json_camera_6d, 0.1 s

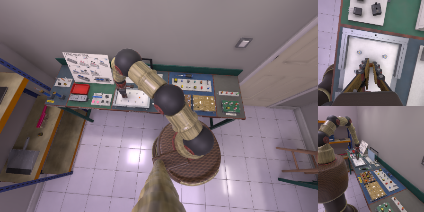R -319 -98 1132, -12 36 92, -13 -93 35, 10. Base. Camera 1049, 0 -36 -93
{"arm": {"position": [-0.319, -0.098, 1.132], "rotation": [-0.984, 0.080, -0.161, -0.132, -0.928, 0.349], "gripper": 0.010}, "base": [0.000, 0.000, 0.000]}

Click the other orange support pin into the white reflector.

{"arm": {"position": [-0.318, -0.095, 1.138], "rotation": [-0.984, 0.080, -0.161, -0.133, -0.928, 0.349], "gripper": 0.000}, "base": [0.000, 0.000, 0.000]}
